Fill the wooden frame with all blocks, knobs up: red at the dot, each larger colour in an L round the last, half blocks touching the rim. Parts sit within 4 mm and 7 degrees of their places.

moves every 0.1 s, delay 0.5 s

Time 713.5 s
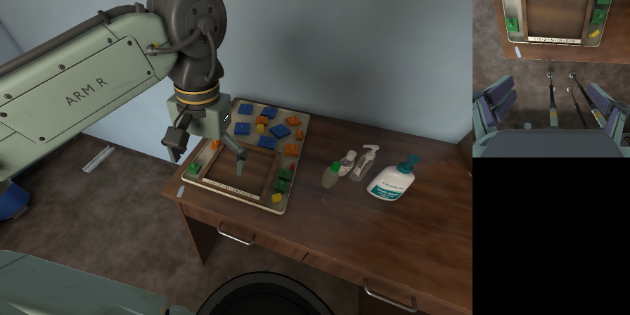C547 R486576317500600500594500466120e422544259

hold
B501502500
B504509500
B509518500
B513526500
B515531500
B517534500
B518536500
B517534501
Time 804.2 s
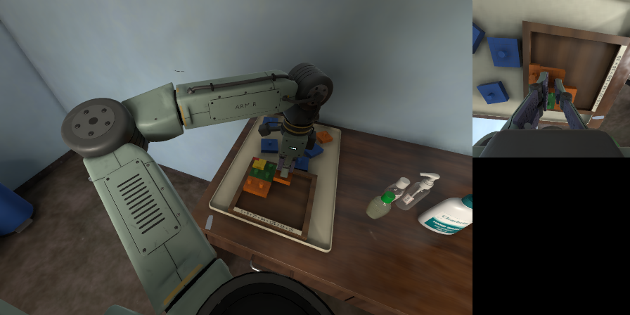C547 R534609340500600500473500404011e449554312

hold
hold
R500506501
R499512501500499500500
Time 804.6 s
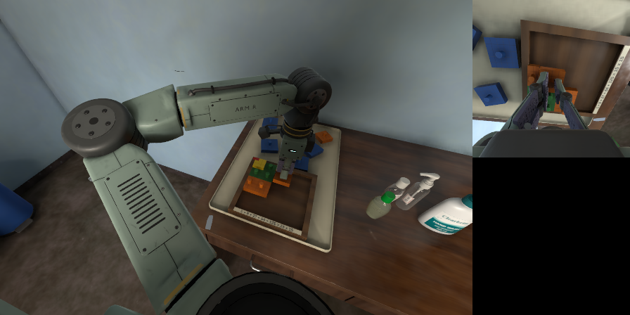C547 R534610340500600500473500404011e448554312

R499512501
R499507502
R499505502
R500504501
R500503501
R500502501
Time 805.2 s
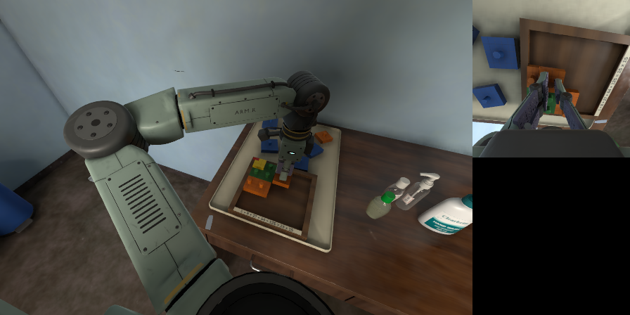C547 R534614340500600500474500403011e448556312

hold
hold
R500500500
hold
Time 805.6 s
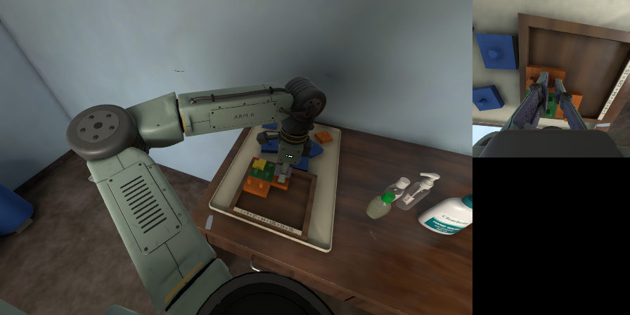C547 R534616341500600500474500403011e448557313

hold
hold
R500500500500500500510
R500500500500500500506
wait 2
R500498500
R500491500
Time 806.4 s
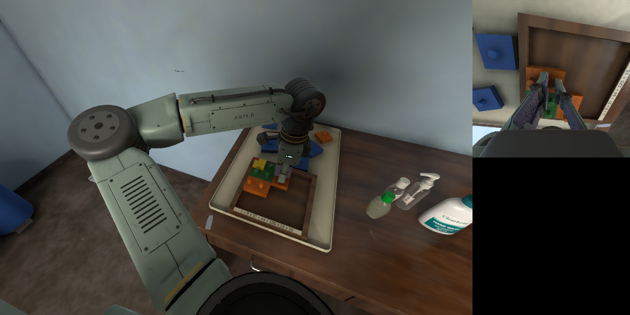C547 R534616341500600500474500403011e448557313

R501486502
R503486504
R509489510500500500506
R519495520e521495515
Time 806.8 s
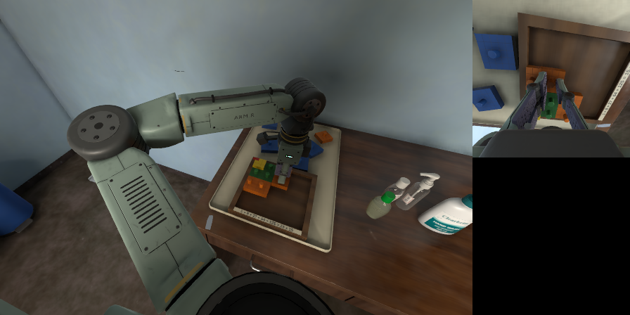C547 R534616341500600500474500403017e448557312

R527499530e530497521
R533500536e537500524
R536500538e541502524
R537500540e545502523
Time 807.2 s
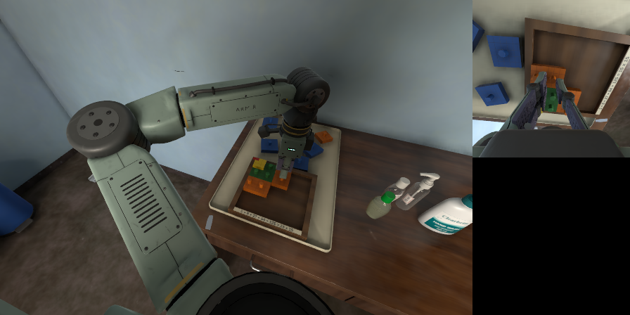C547 R535610343500600500474500403018e450555314

R536501539e543503519
R536500540e546504517
R537500541501501500500e550505515
R537501540e552505512
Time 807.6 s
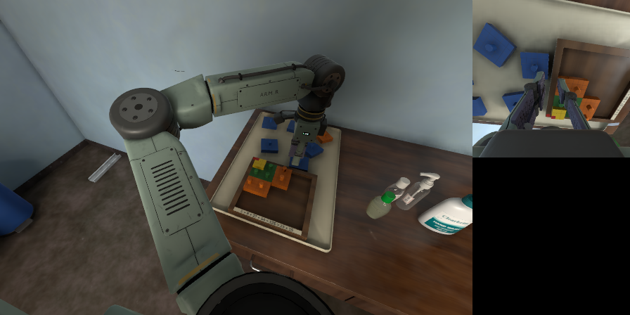C547 R549609358500600499474499403023e466555324

R535501538e552506508
R533501537e553506504
R529502532
R520505522
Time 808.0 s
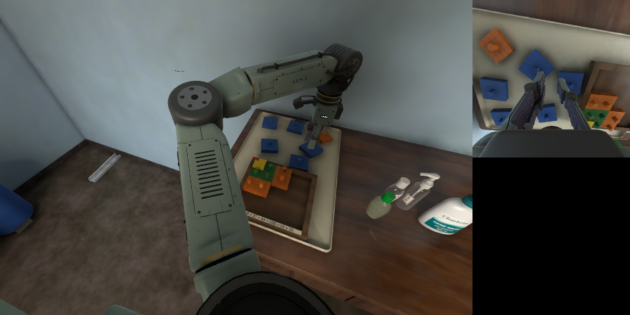C547 R565609376500600499474499404023e488557332

R511507513
R504506507
R502505502
hold
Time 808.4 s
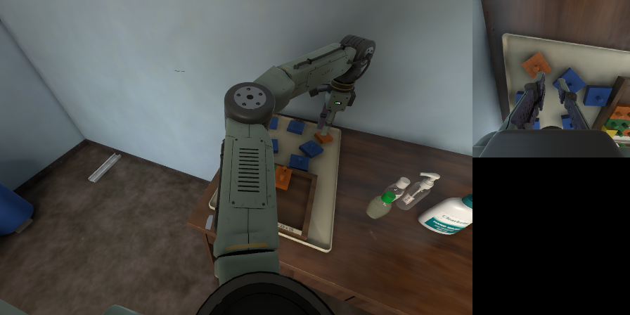C547 R580610391500600499473499404023e511559334

hold
hold
R500508500
R500514500
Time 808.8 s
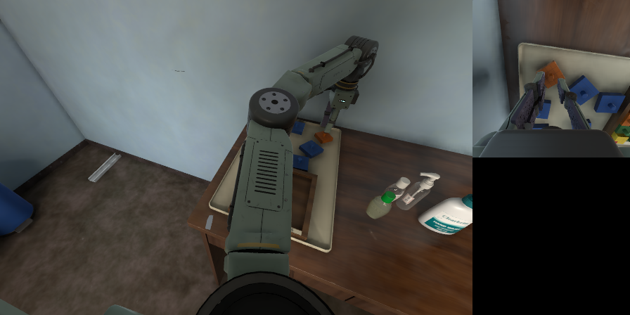C547 R583612394500600499473499404023e517561333

R500515500
R500511500500500499485
R500507500
hold
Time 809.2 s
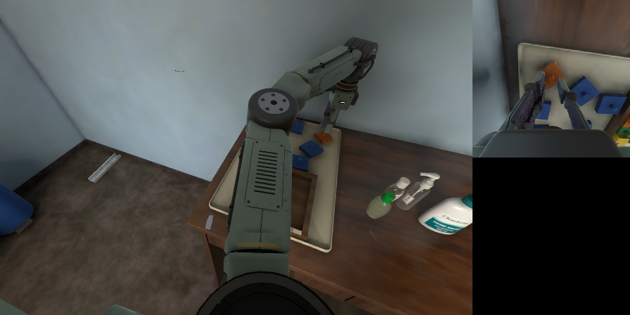C547 R583614394500600500473500404023e517562334

hold
R500500500
hold
hold
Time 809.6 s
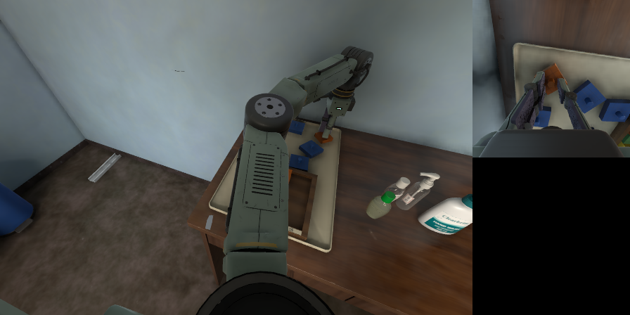C547 R583619394500600500474500404020e515565334

R500500500500500500496
hold
hold
R497492497500502501500
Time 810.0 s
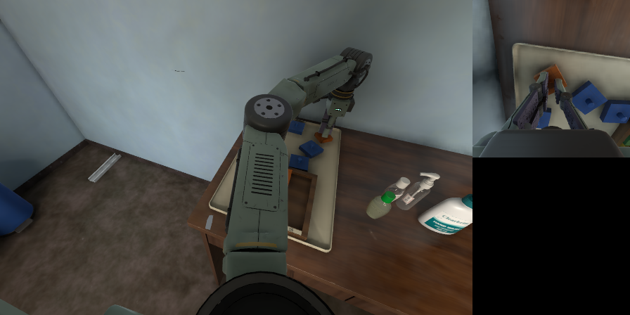C547 R583619394500600500473500404011e515565334

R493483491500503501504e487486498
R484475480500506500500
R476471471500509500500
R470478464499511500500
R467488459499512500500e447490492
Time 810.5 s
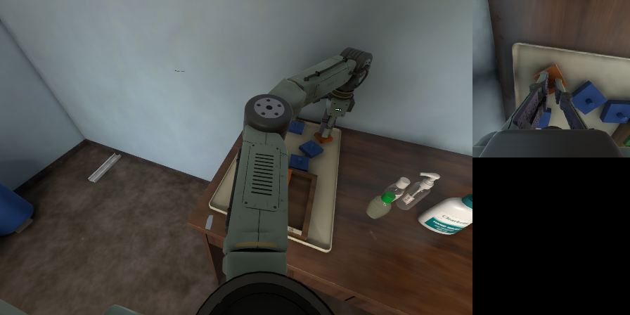C547 R582619394500600500473500404011e515564334

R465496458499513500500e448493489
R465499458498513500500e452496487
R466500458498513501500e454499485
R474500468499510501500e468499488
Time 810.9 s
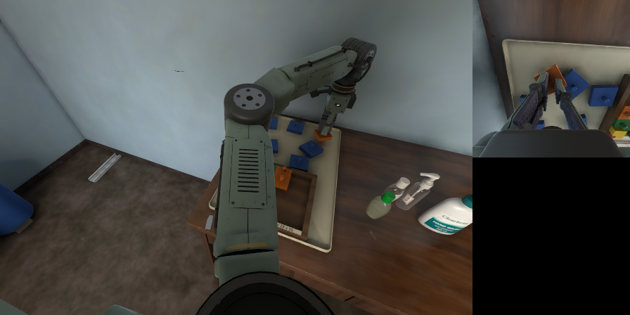C547 R575608384500600501463501407012e497557333

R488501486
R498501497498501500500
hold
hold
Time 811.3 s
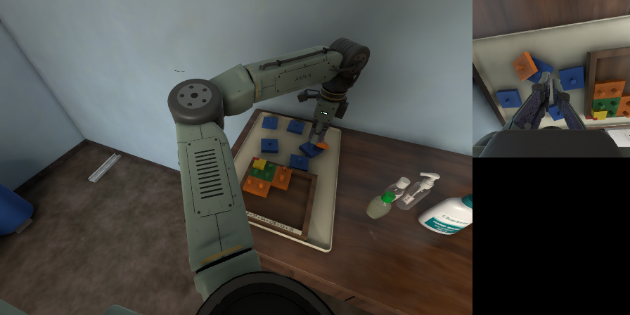C547 R559606366500600501445501416005e475554327

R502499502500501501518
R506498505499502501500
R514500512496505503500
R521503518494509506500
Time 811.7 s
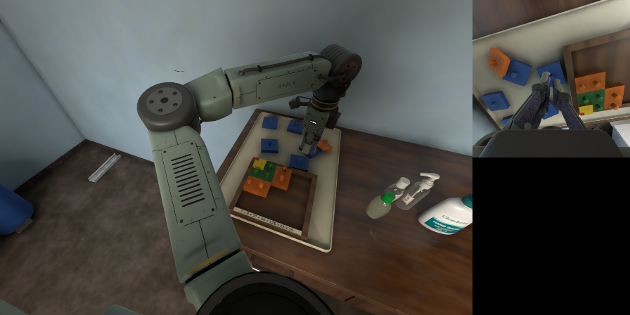C547 R554606360500600500440501420005e471555326

R527505523494511507500
R530506526494512508500e560503512
R531506528493513508500e569504509
R532505528493513508500e574506503
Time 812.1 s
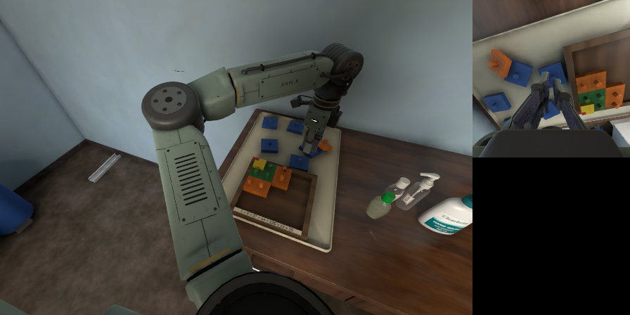C547 R556606361499600499438498421013e476555328

R528505524494511507500
R524504520496510506500
R517504515497507505500
R511502509499504503500
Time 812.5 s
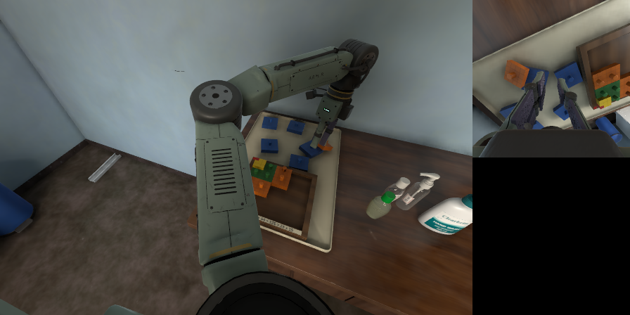C547 R568608372487598489427483434023e503557333

R505501505500503501500
hold
R500501501
R500502500
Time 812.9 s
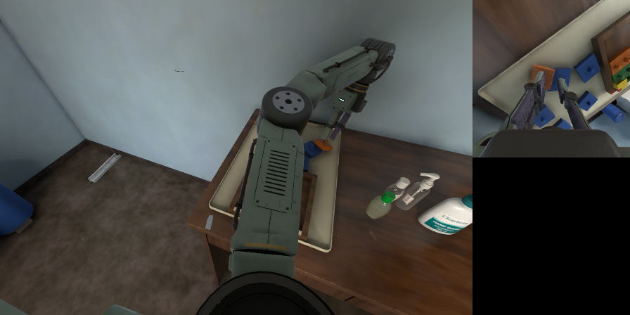C547 R580610381475595482420469449023e532561330

hold
hold
hold
R499505501
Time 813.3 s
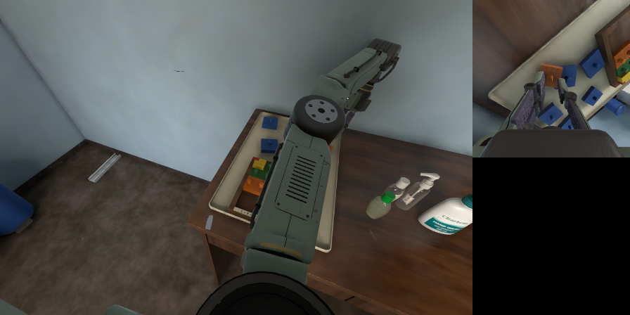C547 R582610383472594482419467452023e537562329

R498509501
R498510499
R497509498
R497508498
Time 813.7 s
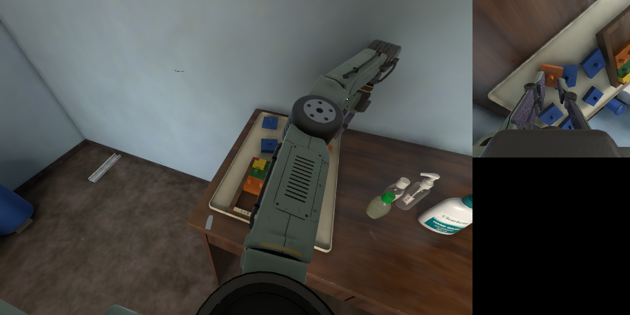C547 R582611383472595482419467452023e536562329

R498507499500500500485
R499505500
hold
R500501500
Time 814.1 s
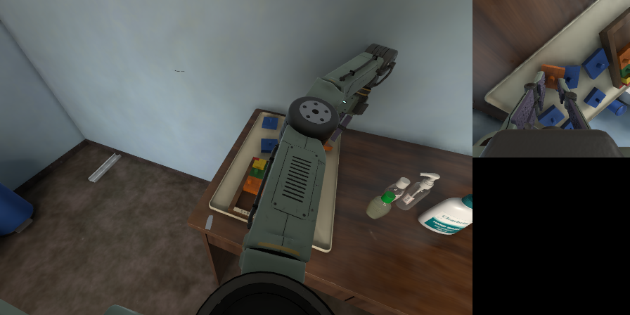C547 R581614383472595483419467452023e533564330

hold
hold
hold
R500501500500500500496
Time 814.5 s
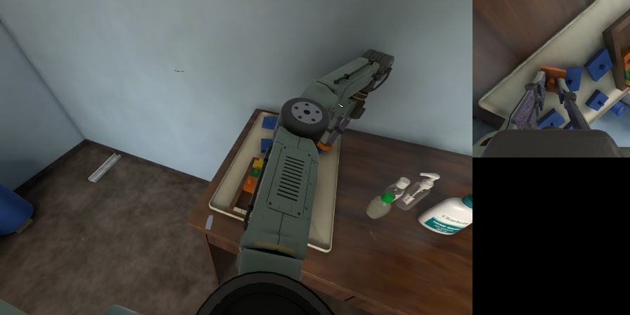C547 R580617383472595483419467452016e532565331

hold
hold
R499495499500499500500
R498489498
R493482492501497499504e481484503
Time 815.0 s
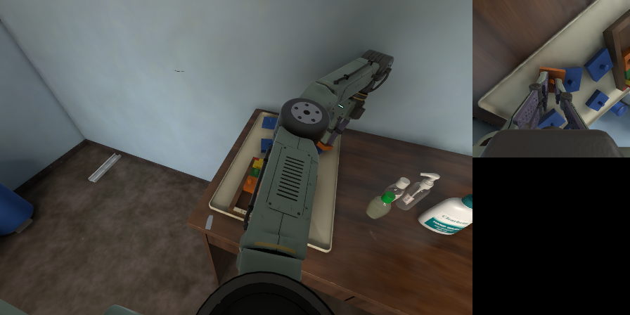C547 R580617383472595483419467452011e532565331

R486480485502494499500e463474503
R478485478503490498500e447476504
R473491472504488497500e438483503
R469494469504486496500e435486499
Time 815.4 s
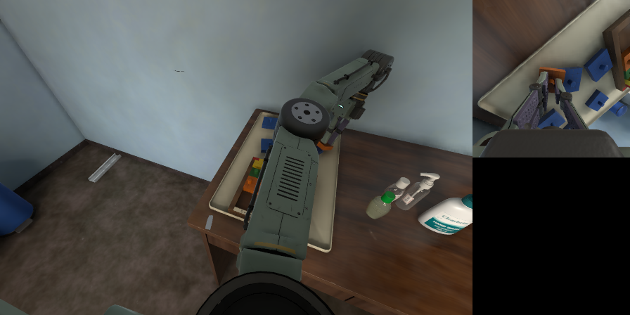C547 R580616382472594482419467451011e531564331

R470495469503486496500e442488494
R470496468503486497500e446488490
R469496467504486497500e447491487
R469495468504486497500e449497486
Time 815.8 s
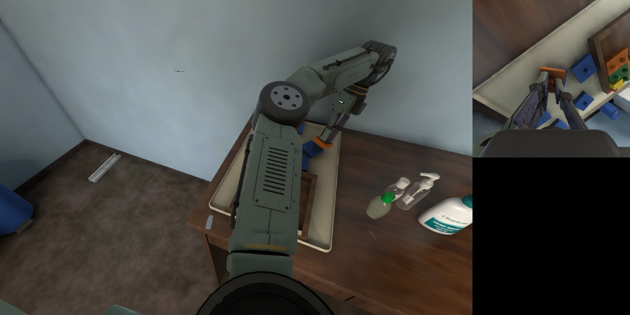C547 R573609375476596484424472441011e509555333

R470495468504486497500e451498483
R470496468504487496500e454494479
R470496468504487497500e456492475
R470496468504486497500e458492472
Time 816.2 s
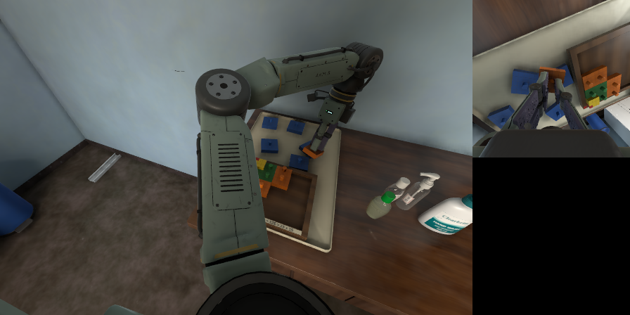C547 R560607361484598487436480426011e485549329

R470496468504486497500e459493469
R472498470503488497500e462499471
R476502474503489497500e467508476
R482508481502492498500e476509482
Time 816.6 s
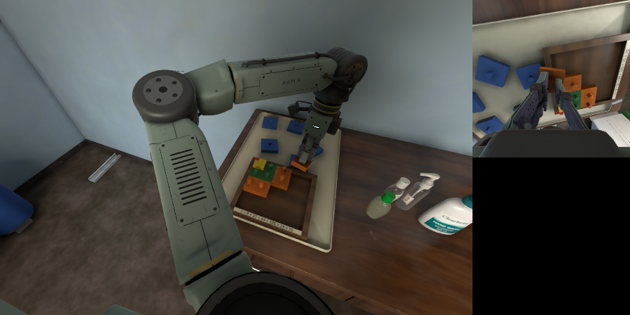C547 R546605347492599493452490413011e464547320

R488512488501495499500
R495513494500497499500
R498511498
R499507500
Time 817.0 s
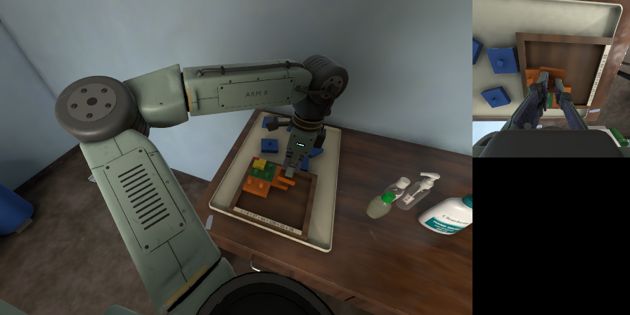C547 R534604334498600498469498405011e447547307

hold
hold
R500500500
hold
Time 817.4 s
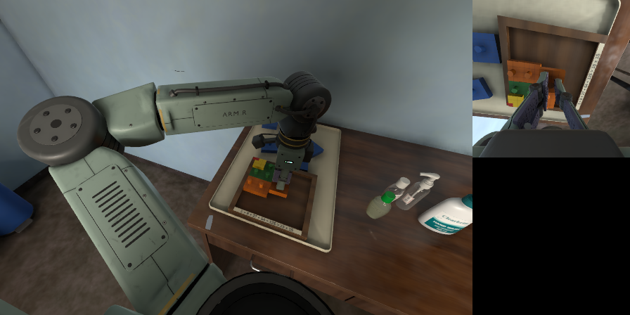C547 R529609329500600500476500403011e442550304

hold
R500506500500502500500
R501512500500504500500
R500512501
R499508502
R499505502
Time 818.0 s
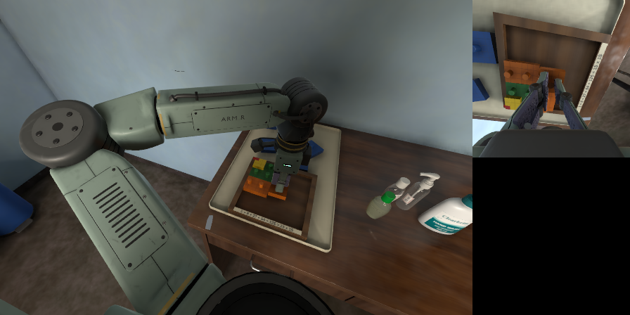C547 R529610329500600500476500403011e442550304

R499504502
Re501496499
R500501501
R500501500
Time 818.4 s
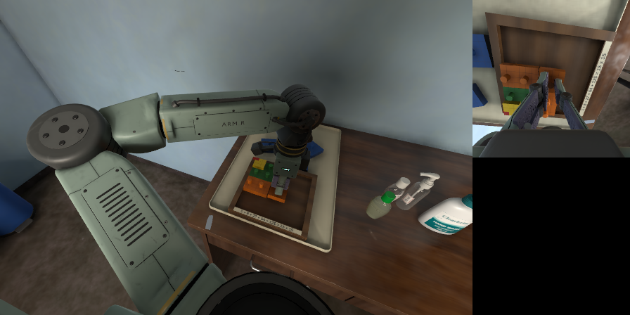C547 R529615330500600500473500404011e442553305

hold
hold
R500501501500500500510
R500501501500500500506
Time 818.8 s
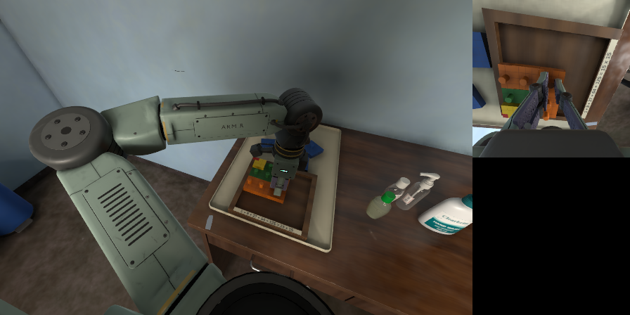C547 R529616330500600500473500404011e442552305

hold
hold
R500496499
R500489499
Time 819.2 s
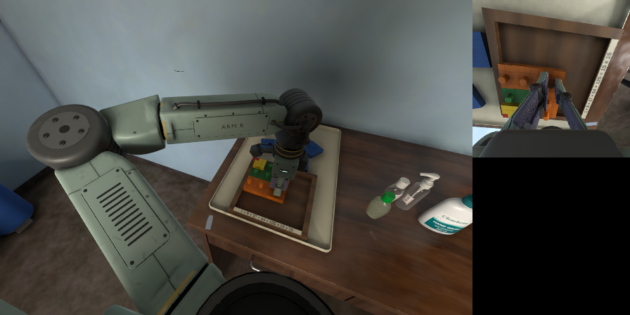C547 R529616330500600500473500404011e442553305

R500485501
R500485502
R500490508500500500506
R501496519
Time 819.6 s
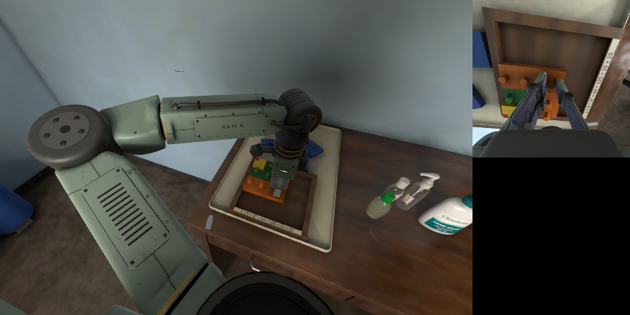C547 R529616330500600500473500404017e442552305

R501499532e510500510
R500500543e513501513
R500500550e516504516
R501501551e518506518
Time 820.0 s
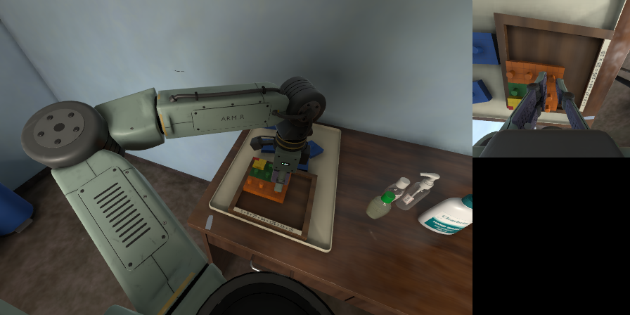C547 R529610332500600500473500404017e443551305

R501500552e520504518
R500500551
R500500549
R501501544
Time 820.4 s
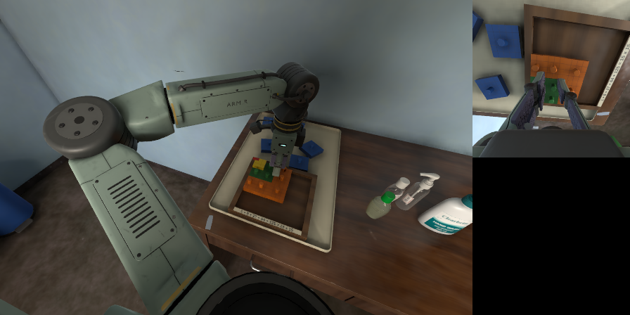C547 R529609349500600499473499404023e448552310

R501503534e518502512
R501506522
R500506513
R500506505
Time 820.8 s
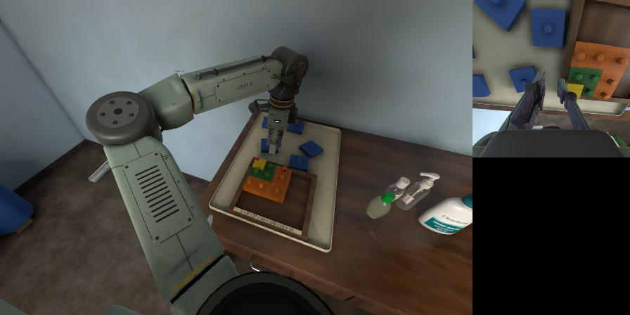C547 R530609372500600499473499404023e457555319

R500503501
R500502500
R500501500
hold
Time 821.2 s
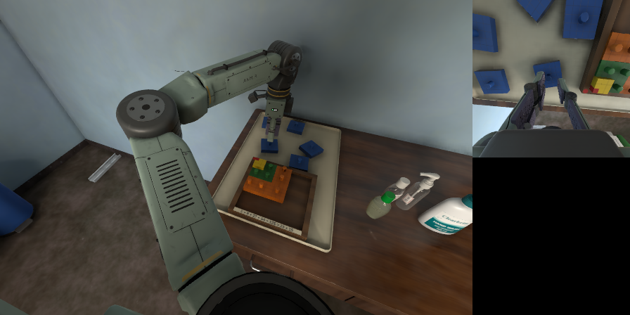C547 R530612382500600499473499404023e463556322

hold
R500507500
R500514500
R500515500
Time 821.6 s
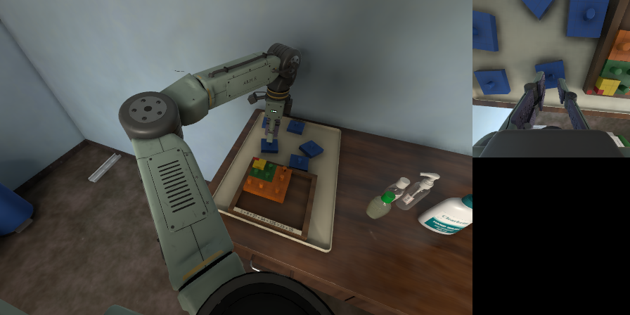C547 R530613383500600500473500404023e463557323

R500511499500500501485
R500506499
R501503500
hold
hold
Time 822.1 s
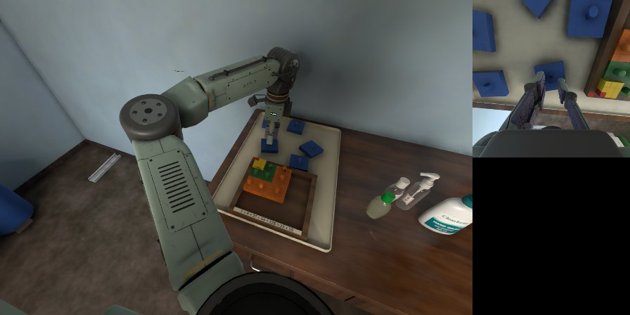C547 R530616383500600500473500404023e462560323

hold
R500500500500500499496
hold
hold
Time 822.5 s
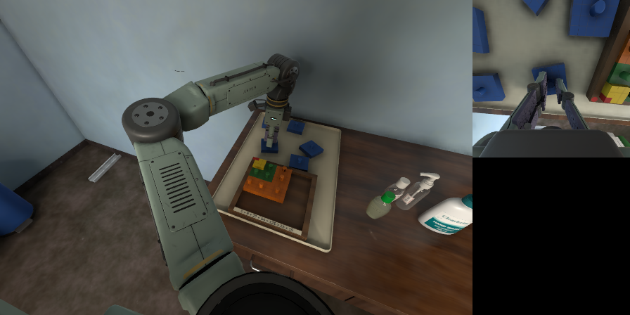C547 R530619383499600500473500404011e462560323

R501493497
R504484491500502500500e500487497
R509475479500504500500
R514471467500506500500
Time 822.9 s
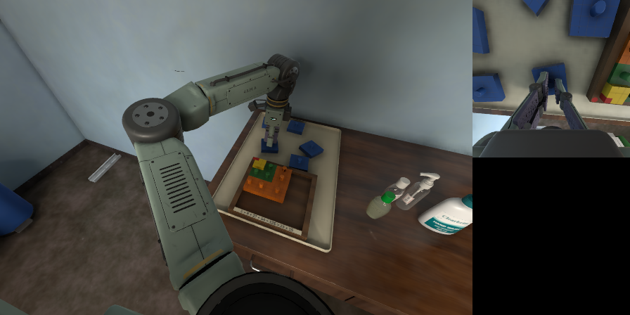C547 R530619383500600500473500404011e462561323

R517478459500508500500
R519487454499510500500e496490494
R520494453499510501500e498492496
R520498452499510500500e499496498
